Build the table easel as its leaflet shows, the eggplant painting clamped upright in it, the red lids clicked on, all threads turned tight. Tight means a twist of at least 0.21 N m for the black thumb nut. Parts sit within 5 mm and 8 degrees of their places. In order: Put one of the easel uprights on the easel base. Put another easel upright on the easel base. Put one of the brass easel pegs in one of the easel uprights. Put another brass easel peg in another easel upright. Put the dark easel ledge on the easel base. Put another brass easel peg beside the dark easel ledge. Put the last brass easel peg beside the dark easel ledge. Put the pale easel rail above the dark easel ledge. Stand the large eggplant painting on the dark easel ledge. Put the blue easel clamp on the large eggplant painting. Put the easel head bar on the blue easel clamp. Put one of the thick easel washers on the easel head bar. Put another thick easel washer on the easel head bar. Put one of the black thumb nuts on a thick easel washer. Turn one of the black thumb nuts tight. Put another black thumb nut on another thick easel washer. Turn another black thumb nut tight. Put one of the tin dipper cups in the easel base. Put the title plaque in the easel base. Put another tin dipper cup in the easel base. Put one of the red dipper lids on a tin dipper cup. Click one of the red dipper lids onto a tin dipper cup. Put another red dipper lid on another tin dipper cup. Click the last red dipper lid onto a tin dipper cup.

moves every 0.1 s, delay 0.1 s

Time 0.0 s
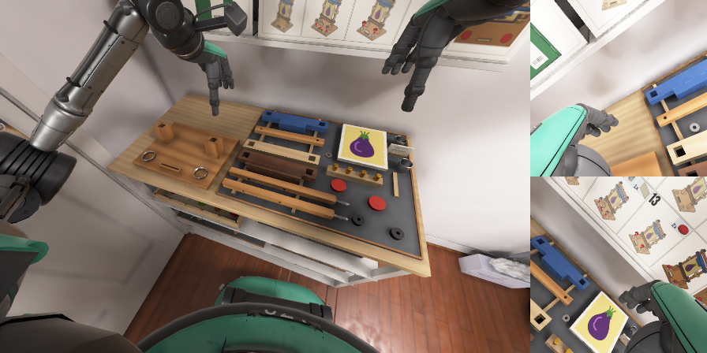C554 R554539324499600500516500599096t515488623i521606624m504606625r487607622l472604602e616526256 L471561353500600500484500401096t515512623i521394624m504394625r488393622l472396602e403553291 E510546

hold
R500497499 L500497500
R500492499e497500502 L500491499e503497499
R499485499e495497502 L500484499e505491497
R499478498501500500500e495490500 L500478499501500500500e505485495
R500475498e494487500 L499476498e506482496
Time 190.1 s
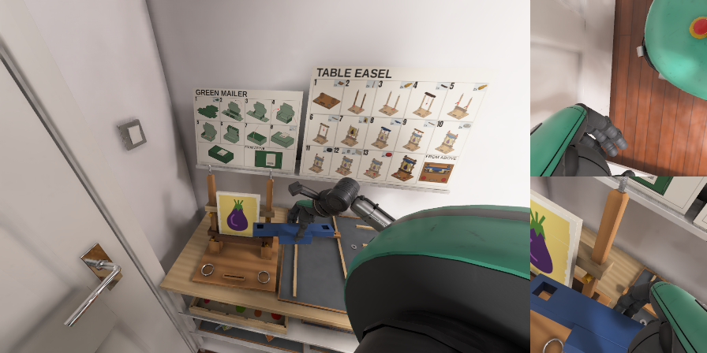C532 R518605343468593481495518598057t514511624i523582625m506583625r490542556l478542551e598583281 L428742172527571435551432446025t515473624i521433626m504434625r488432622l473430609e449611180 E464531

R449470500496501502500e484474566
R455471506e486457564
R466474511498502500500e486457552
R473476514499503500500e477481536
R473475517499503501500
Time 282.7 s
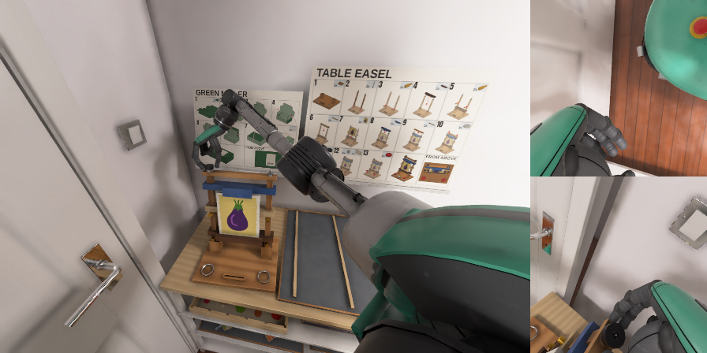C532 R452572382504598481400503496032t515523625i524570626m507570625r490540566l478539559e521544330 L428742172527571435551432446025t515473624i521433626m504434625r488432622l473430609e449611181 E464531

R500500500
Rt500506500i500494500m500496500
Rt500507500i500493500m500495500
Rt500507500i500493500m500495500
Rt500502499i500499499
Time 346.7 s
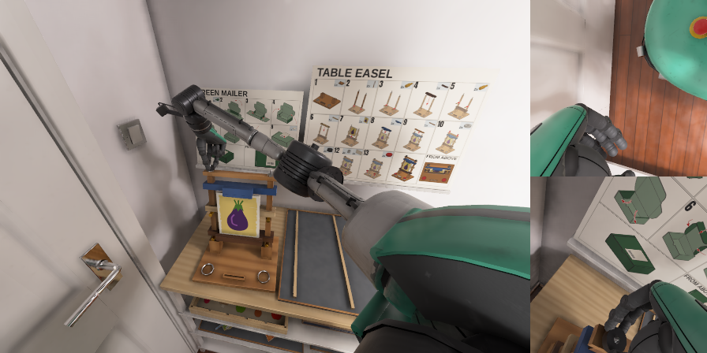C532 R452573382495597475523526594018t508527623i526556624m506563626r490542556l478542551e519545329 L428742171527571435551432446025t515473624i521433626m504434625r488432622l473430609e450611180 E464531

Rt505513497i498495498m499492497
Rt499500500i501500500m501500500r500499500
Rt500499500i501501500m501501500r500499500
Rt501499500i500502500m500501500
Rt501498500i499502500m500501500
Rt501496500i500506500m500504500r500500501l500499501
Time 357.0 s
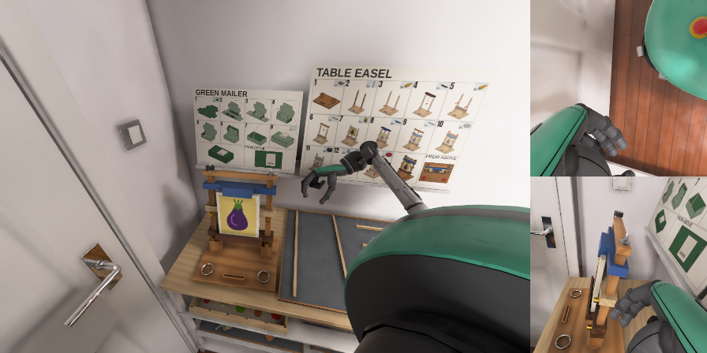C532 R546597363466584458411486544040t514519624i524574626m506574626r490540566l479539560e594580294 L428742172527571435551432446025t515473624i521433626m504434625r488432622l473430609e449611180 E464531

R545541477507492495500
R545540476507492495500
R545539474507493495500
R546537473507493495500e511500472
R547535472507493495500e516492473
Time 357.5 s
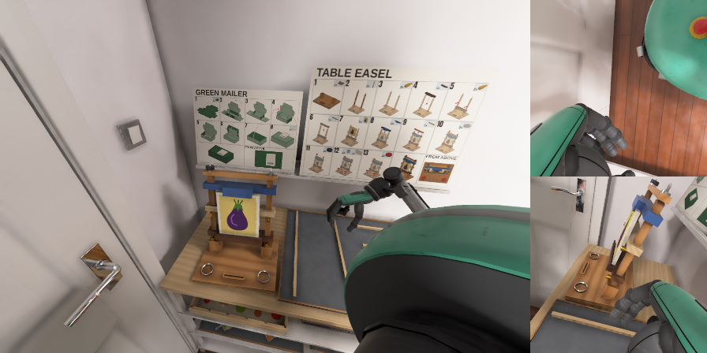C532 R570618351478592468405488530040t514519624i524574626m506574626r490540566l479539560e599583279 L428742172527571435551432446025t515473624i521433626m504434625r488432622l473430609e450611180 E464531

R547532471507492496500e513492474
R547530470508492496500e508497476
R547528470508493496500e505498477
R548526469507493496500
R548523469507493496500
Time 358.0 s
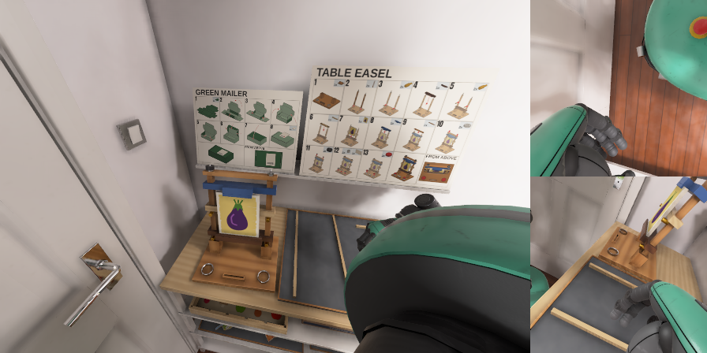C532 R596635336488597480402491516040t514519624i524574626m506574626r490540566l479539560e603581267 L428742172527571435551432446025t515473624i521433626m504434625r488432622l473430609e449611180 E464531

R548522468507493496500
R549520467507493496500
R549518466507492496500
R546517468506493497500
R542516471506494497500
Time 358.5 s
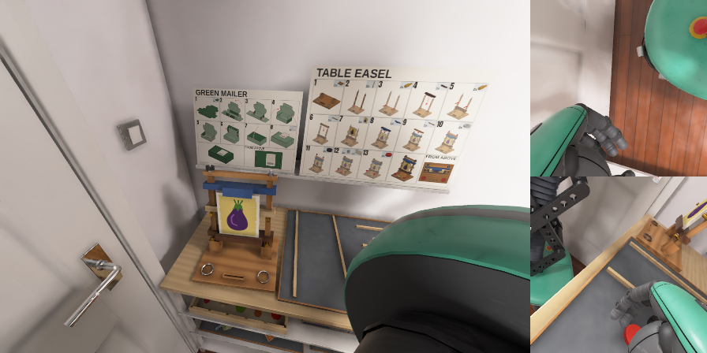C532 R623646319497600493400497502040t514519624i524574626m506574626r490540566l479539560e606578260 L428742172527571435551432446025t515473624i521433626m504434625r488432622l473430609e449611181 E464531

R533515477505495497500
R524513483503496498500
R514510491
R506507497501499499500
R502504499
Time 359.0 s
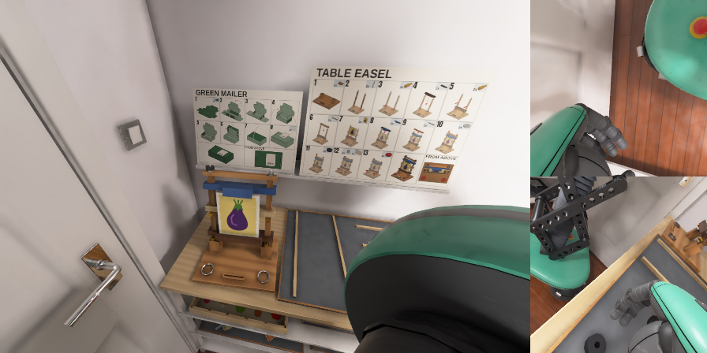C532 R637653309500600500400500496040t514519624i524574626m506574626r490540566l479539560e606577262 L428742172527571435551432446025t515473624i521433626m504434625r488432622l473430609e449611181 E464531

hold
hold
hold
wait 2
R499500500
hold
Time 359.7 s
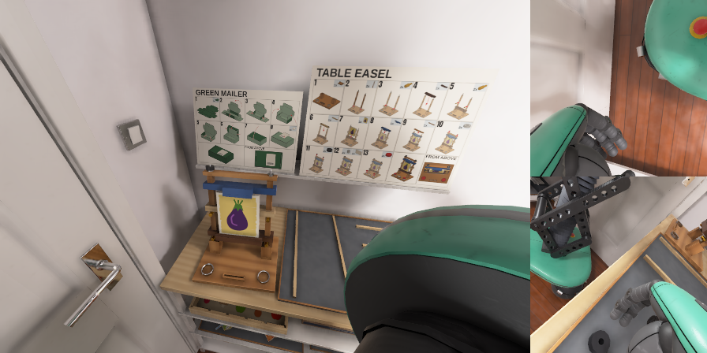C532 R638654309500600500400500495040t514519624i524574626m506574626r490540566l479539560e606577262 L428742172527571435551432446025t515473624i521433626m504434625r488432622l473430609e449611180 E464531

R500500500
hold
hold
R500506501
R501512501
R502516501
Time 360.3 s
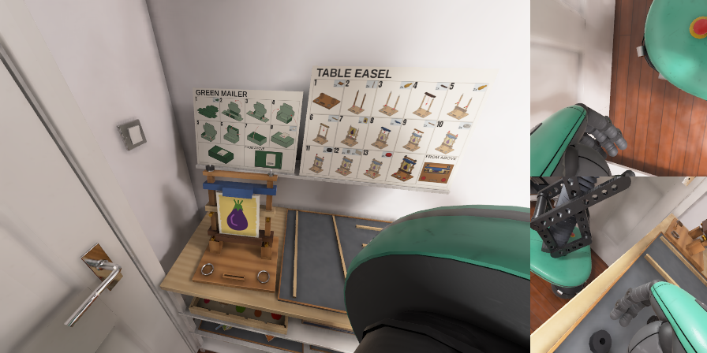C532 R638657309500600500400500495040t514519624i524574626m506574626r490540566l479539560e606578264 L428742172527571435551432446025t515473624i521433626m504434625r488432622l473430609e449611181 E464531

R501517501500499500500
R500513501
R501508501
hold
hold
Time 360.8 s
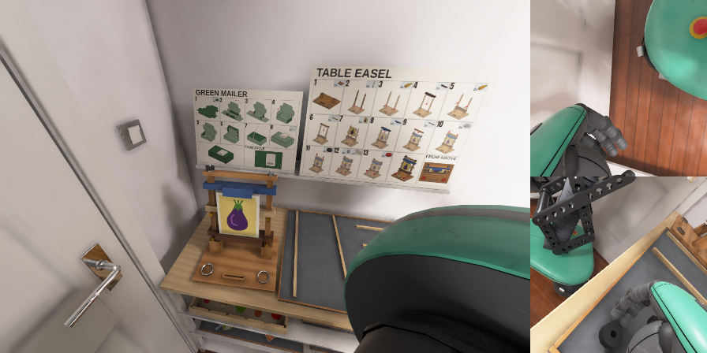C532 R638663310500600500400500495040t514519624i524574626m506574625r490540566l479539560e604579271 L428742172527571435551432446025t515473624i521433626m504434625r488432622l473430609e449611180 E464531

hold
Rt501503500i499496500m500497500
Rt501506500i499494500m500495500
Ri500494500m500495500
Rt500504500i500494500m500495500
Rt500504500i500494500m500495500
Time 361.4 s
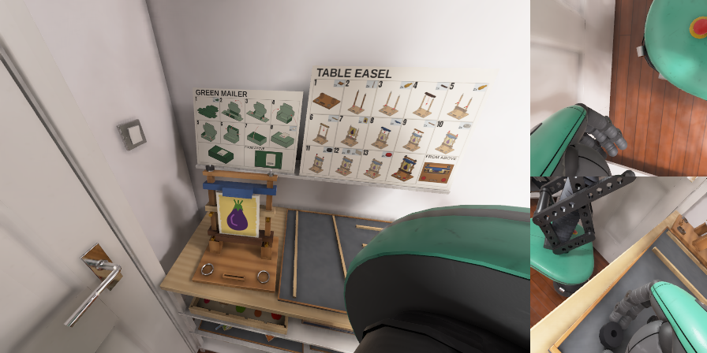C532 R638663310500600500400500495029t515525624i524568626m506569625r490540566l479539560e604579271 L428742172527571435551432446025t515473624i521433626m504434625r488432622l473430609e449611180 E464531

Ri500494500m500495500
Rt500499500i500499500m500495500
Rm500495500
Rm500494500
Rt500503499i500497499m500499499
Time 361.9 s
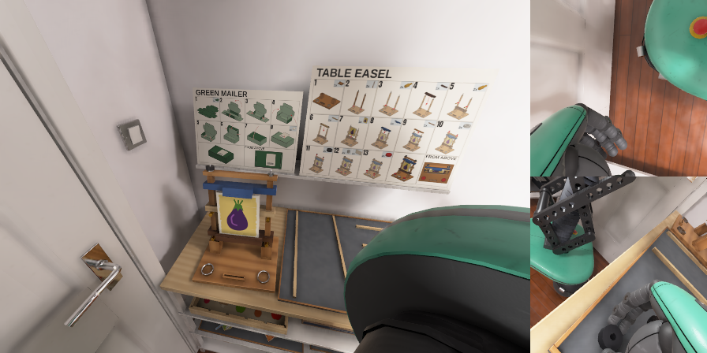C532 R638663310500600500400500495025t515524624i524565626m506562626r490540566l479539560e604579270 L428742172527571435551432446025t515473624i521433626m504434625r488432622l473430609e449611180 E464531

Rt500510498i500494498m500498498r500500499l500500499
Rt500512498m500498498r500500497l501500497
Rt501512497i499494498m499496498
Rt502513497i498493498m499494498r500500497l501501497
Rt502514497i498492498r500500497l501500497
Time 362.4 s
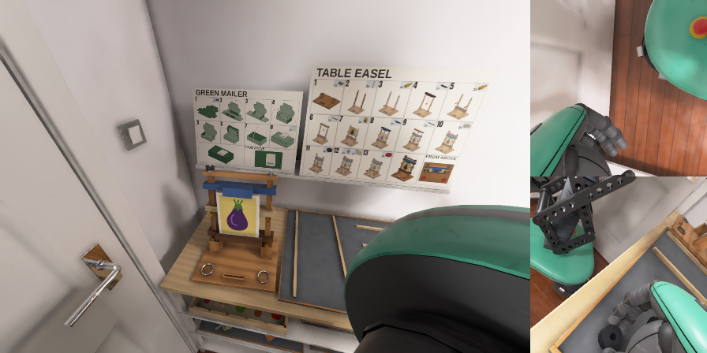C532 R638663310500600500400500495021t515527624i524564625m506562625r490540563l479539557e604579271 L428742172527571435551432446025t515473624i521433626m504434625r488432622l473430609e449611180 E464531

Rr500500497l500500498
Rr500500497l500500498
Rr500500497l500500498
R499497500
R499494500r500501498l500501498
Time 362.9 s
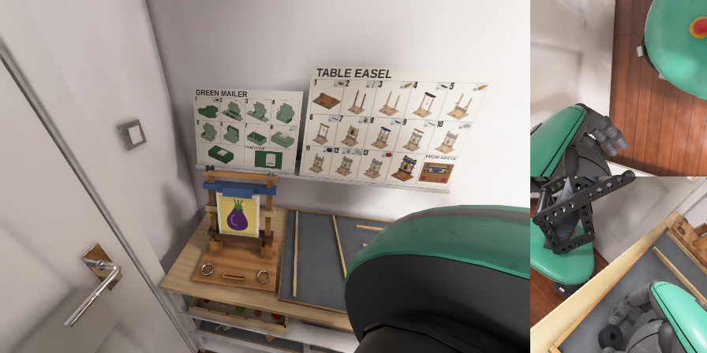C532 R638663310500600500400500495021t515527624i524564625m506561625r491540559l479539553e604579270 L428742172527571435551432446025t515473624i521433626m504434625r488432622l473430609e449611180 E464531

R495489501
R489482503500499501500
R481475506500499503500r499501499l500501499
R472470509500498504500t501514496i499491497e502498476
R464468512501497505500t502516495i499490497m500493497r499501499l500501499e501499478
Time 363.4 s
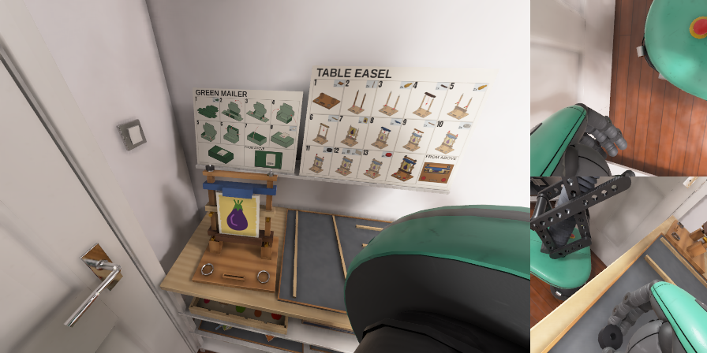C532 R632653312498600500400498493021t515527624i524564625m506561625r490541557l478541551e606578259 L428742172527571435551433446025t515473624i521433626m504434625r488432622l473430609e449611180 E464531

R457467514501497507500t502519495i499489497m500492497r500502499
R454466515501497507500t502519494
R453466516500497507500
R452467516500497508500
R451467517500496508500
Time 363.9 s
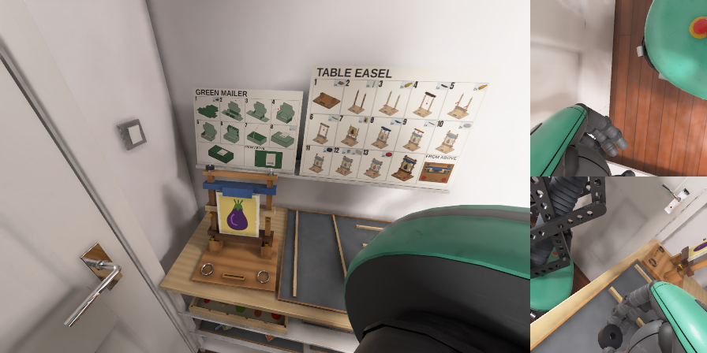C532 R608635320487599501402487487020t515527624i525563626m506561625r490543556l478542551e604580253 L428742172527571435551432446025t515473624i521433626m504434625r488432622l473430609e450611180 E464531

R452468517500496508500e503496505
R452469517499497508500e506491507
R451469517499497508500i497488496m500492496e503497511
R450469518500497508500e499503516
R450470518499497508500
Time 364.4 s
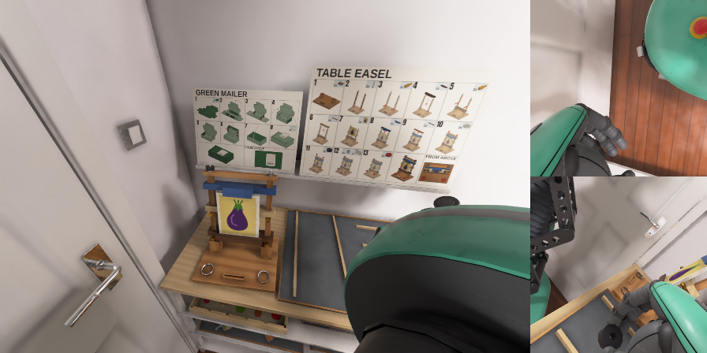C532 R581617328474597498405475480020t515527624i524563626m506561625r490543556l478542551e605579258 L428742172527571435551432446025t515473624i521433626m504434625r488432622l473430609e449611180 E464531

R450470518499496508500
R451470518499496507500
R451470519499497507500
R450471519499497508500e498497531
R450471519499497508500
